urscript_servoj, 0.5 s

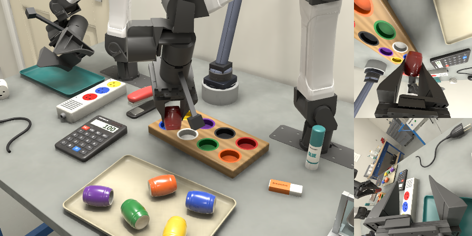R joints -66 -8 149 64 22 102, 280 -367 121, 79 52 -34, 26 -77 -58, 75. L joints 41 7 104 66 63 -89, 275 64 92, -25 -38 -89, 77 -64 5, 37. Camera 806 529 520, -65 -55 -52, -64 77 -2
servoj([-1.1568, -0.1470, 2.6056, 1.1130, 0.3844, 1.7723]) # right
rq_move(0) # right
servoj([0.7144, 0.1196, 1.8099, 1.1465, 1.1019, -1.5450]) # left
rq_move(129) # left

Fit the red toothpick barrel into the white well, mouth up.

servoj([0.5999, 0.1092, 1.9289, 1.2061, 0.7676, -1.7330]) # left
rq_move(141) # left
